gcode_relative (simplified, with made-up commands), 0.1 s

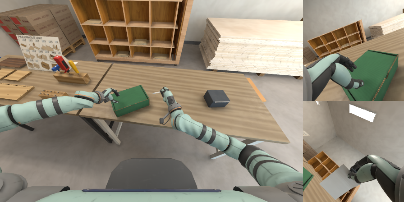R 487 -59 192, 83 27 -49, 47 15 87, 0, tips 13 37 103, 18 44 105, 4 44 106. L 495 212 131, 16 -44 -88, -99 -7 -15, 36, tips 13 -15 105, 17 -63 105, 3 -64 106. Base. Head 0 49. Camera 93 1 609, 62 0 -78, 0 -100 0

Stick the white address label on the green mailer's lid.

T1 G91 G1 X6.8 Y23.4 Z0.0 A0.0 B0.1 C0.7 S0.0
T2 G91 G1 X2.7 Y6.8 Z0.2 A-0.8 B1.0 C1.5 S36.0
